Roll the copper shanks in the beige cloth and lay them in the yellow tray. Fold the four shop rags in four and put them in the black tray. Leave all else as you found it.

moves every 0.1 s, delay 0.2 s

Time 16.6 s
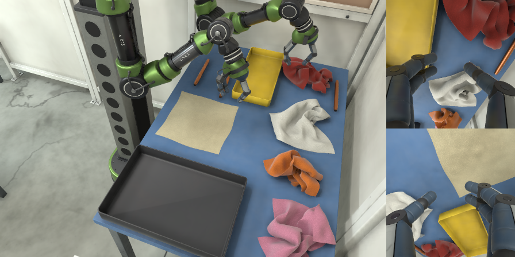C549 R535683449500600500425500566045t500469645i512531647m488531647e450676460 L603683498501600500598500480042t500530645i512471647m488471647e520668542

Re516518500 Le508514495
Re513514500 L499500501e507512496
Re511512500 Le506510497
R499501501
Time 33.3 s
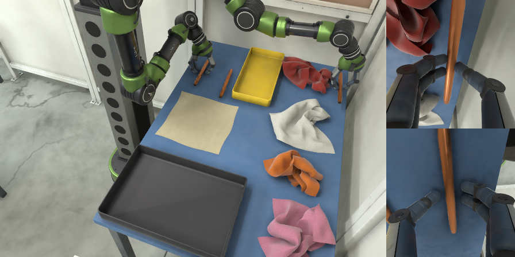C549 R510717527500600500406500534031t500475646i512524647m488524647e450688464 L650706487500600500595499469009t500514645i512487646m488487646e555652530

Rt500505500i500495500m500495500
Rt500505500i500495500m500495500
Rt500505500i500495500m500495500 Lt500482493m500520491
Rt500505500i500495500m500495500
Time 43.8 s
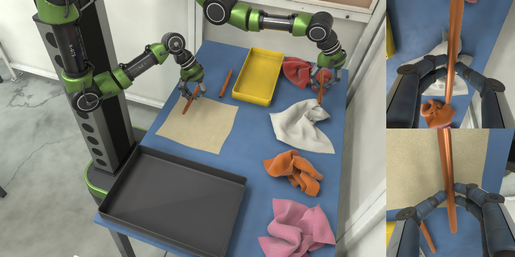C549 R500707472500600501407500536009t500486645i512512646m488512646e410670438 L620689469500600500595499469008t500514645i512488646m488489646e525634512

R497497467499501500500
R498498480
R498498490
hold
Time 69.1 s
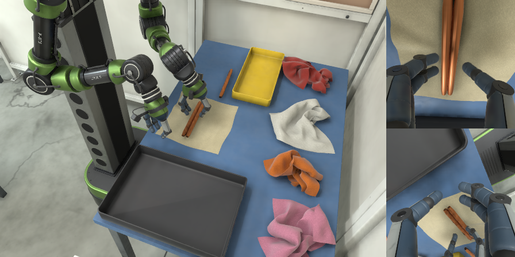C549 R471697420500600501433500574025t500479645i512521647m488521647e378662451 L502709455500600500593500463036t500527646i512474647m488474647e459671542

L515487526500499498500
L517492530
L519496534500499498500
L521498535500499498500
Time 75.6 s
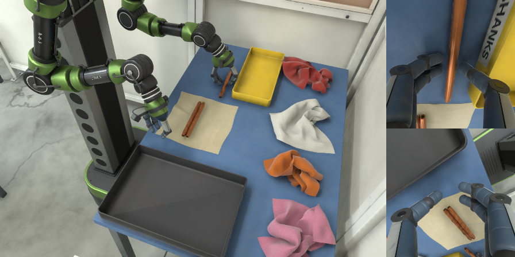C549 R471697420500600501433500574025t500479645i512521647m488521647e378662451 L535717506514599496594486469025t500521646i512479647m488480646e437667557

Lt500499500i500505500m500505500
Li500505500m500505500
Li500505500m500505500
Li500505500m500505500
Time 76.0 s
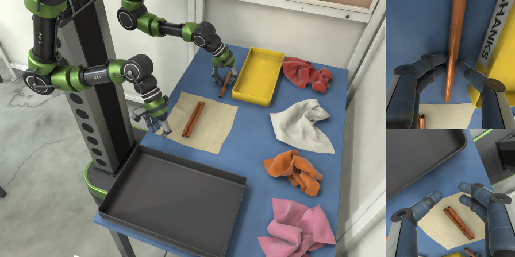C549 R471697420500600501433500574025t500479645i512521647m488521647e378662451 L535717506514599496594486469014t500516646i512485647m488485647e437667557

Li500505500m500500499
Lt500491497i500504498m500505498
Lt500483493i500510495m500511495
Lt500476488i500516492m500517493
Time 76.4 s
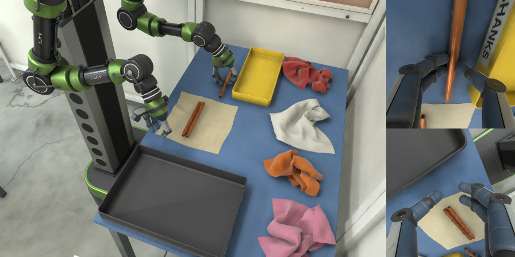C549 R471697420500600501433500574025t500479645i512521647m488521647e378662451 L535716506514599496594486469012t500517646i512489647m488488647e436667557

Lt500478489i500516492
Li500517492m500517492
hold
Lt500484493i500514493m500515493
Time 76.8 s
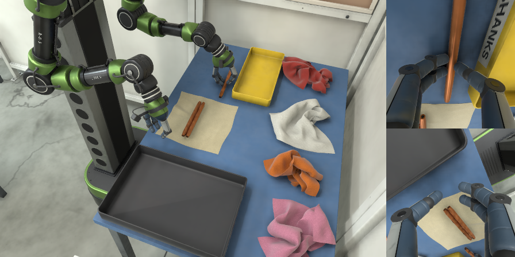C549 R471697420500600501433500574025t500479645i512521647m488521647e378662451 L535717506514599496594486469007t500513644i512489647m488489646e437667557

Lt500489496i500511495m500512495
Lt500493498i500508497m500508497
Lt500497499i500504498m500505498
hold
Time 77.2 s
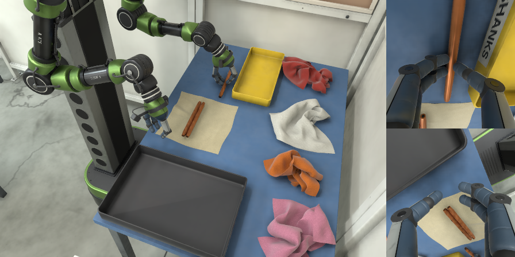C549 R471697420500600501433500574025t500479645i512521647m488521647e378662451 L535716506514599496594486469006t500513644i512490646m488489646e437667557

Lt500497499i500503499m500504499
Lt500496499
hold
hold
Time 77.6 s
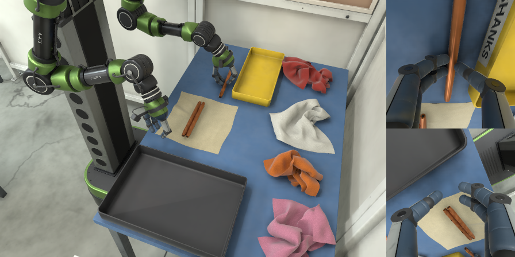C549 R471697420500600501433500574025t500479645i512521647m488521647e378662451 L535716506514599496594486469008t500514645i512490646m488489646e437667557

L500496500
L499490500
L498481499
L495474496t500496498
L492473492t500497499i500502500m500502500
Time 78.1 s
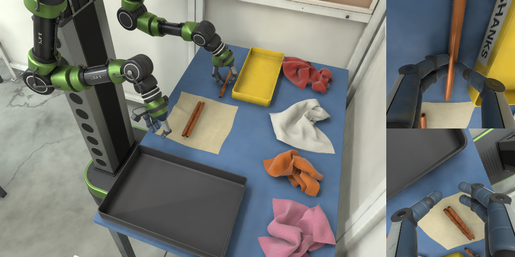C549 R471697420500600501433500574025t500479645i512521647m488521647e378662451 L535715506514599496594486469005t500513645i512491646m488491646e437667557

L489476487500501501500t500502502i500499502m500499502
L490484487t500500502i500502501m500502501
Lt500499502i500503501m500503501
Lt500496501i500504500
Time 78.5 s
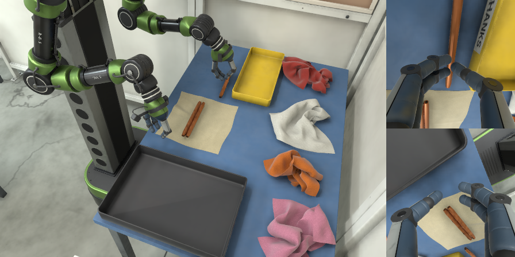C549 R471697420500600501433500574025t500479645i512521646m488521647e378662451 L533707504514599496594486469000t500510644i512493646m488493646e437667558

Lt500495500
Lt500492496i500506497m500507497
L500500501t500496497i500504498m500504498
L501501502t500504499i500496499m500496499
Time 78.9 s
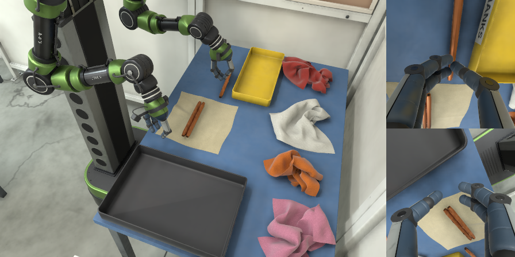C549 R471697420500600501433500574025t500479645i512521646m488521647e378662451 L532705502513599496594487468000t500507646i512495647m488495647e438668559

L502503502500500501500t500512501i500487501m500488500
L502505503501500502500t500514501i500484501m500487500
L503506504501500503500m500487501
L504506505501500503500m500492501
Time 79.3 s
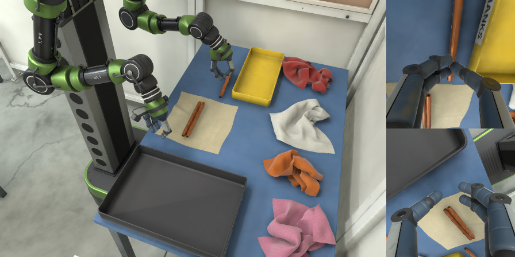C549 R471697420500600501433500574025t500479645i512521647m488521647e378662451 L532706502513599496594487468000t500510644i512493646m488493646e438668558

L504507505501500503500
L504507505501500503500
L504507505501500503500
L504506504501500503500
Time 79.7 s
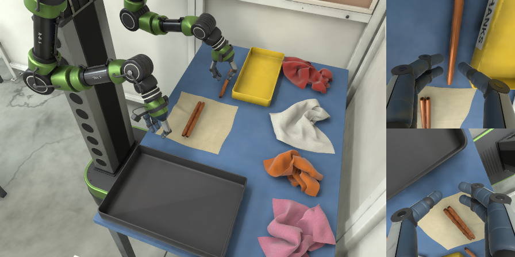C549 R471697420500600501433500574025t500479645i512521647m488521647e378662451 L533708504509600497594490468022t500520645i512481647m488481647e439668557

L504507504501500503500
L503507504501500503500
L503506504500500503500
L502505503500500503500
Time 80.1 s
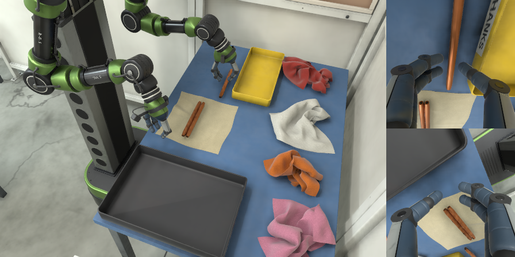C549 R471697420500600501433500574025t500479645i512521647m488521647e378662451 L534710505506600498594494468023t500521645i512480647m488481647e441669555

L502503503
hold
hold
hold
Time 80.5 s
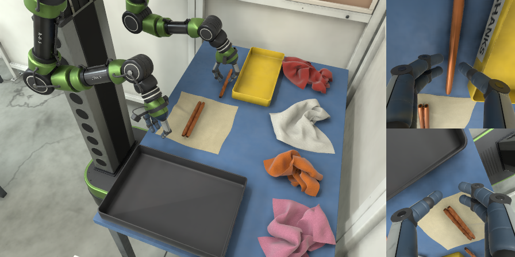C549 R471697420500600501433500574025t500479645i512521646m488521647e378662451 L535712506502600499595497468023t500521645i512480647m488481647e442669553

hold
L500501500
L500503500
L500504500
L499504500
L499504500
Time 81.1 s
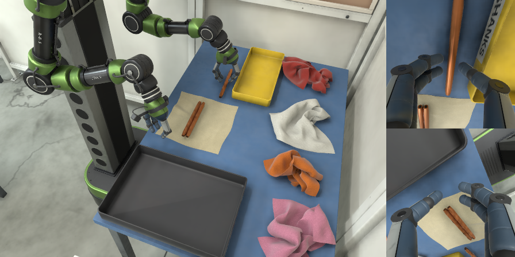C549 R471697420500600501433500574025t500479645i512521646m488521647e378662451 L536712506502600499595498468023t500521645i512480647m488481647e442669553

L499504500
L499504501
L499505501
L500505501
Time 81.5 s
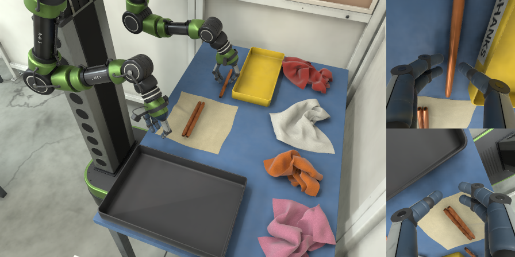C549 R471697420500600501433500574025t500479645i512521647m488521647e378662451 L535714506502600499595497468023t500521645i512480647m488481647e442669553

L500504500
L500504500
L500504500
L499504500
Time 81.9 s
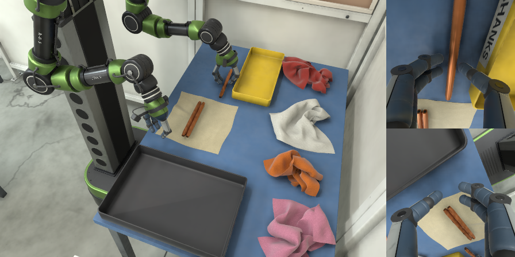C549 R471697420500600501433500574025t500479645i512521647m488521647e378662451 L535715506502600499595498468023t500521645i512480647m488481647e442669553

L499504500
L499504500
L500504500
L500503500
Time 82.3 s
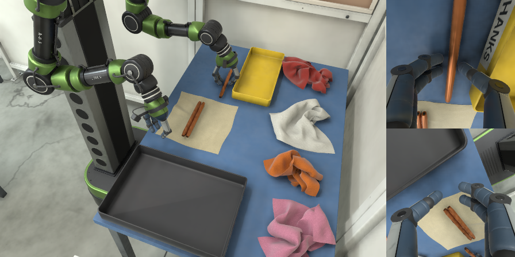C549 R471697420500600501433500574025t500479645i512521647m488521647e378662451 L535717506502600499595497468023t500520645i512480647m488481647e442669553

L500500500
hold
Lt500500501
hold
